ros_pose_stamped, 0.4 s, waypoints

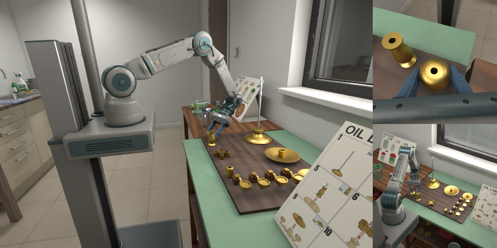R 450 140 36, -64 -30 -71, -43 90 1, 53. Base. Camera 224 -772 422, 10 94 -32, 99 -13 -6
pose: {position: {x: 0.4502, y: 0.1400, z: 0.0358}, orientation: {x: 0.204, y: -0.901, z: 0.081, w: 0.375}}
gripper: {position: 0.0528}
base: {forward: 0.0000, left: 0.0000, turn_left: 0.000}

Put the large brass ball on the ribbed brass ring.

pose: {position: {x: 0.4699, y: 0.1535, z: 0.1118}, orientation: {x: 0.137, y: -0.914, z: 0.053, w: 0.379}}
gripper: {position: 0.0427}
base: {forward: -0.0001, left: 0.0000, turn_left: 0.000}
